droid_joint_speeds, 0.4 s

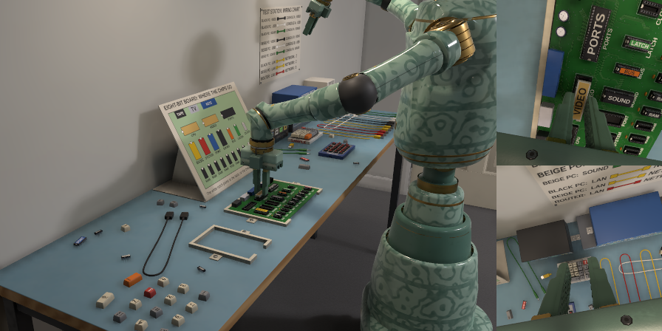R joints 138 66 -109 110 -125 108 -158, 487 -370 416, 40 -12 -91, -27 -96 1, 22. L joints 72 46 -88 75 101 -83 -50, 524 329 33, 0 0 -100, -96 27 0, 14. Torso joints 344. Base. Camera 275 1586 574, 21 -92 -34, -97 -22 0

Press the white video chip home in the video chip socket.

[0.00, 0.00, 0.00, 0.00, 0.00, 0.00, 0.00, 0.81, -0.03, -0.02, 0.00, -0.03, -0.03, 0.04, -0.02, 1.00, 0.000, 0.000, 0.000, 0.000]
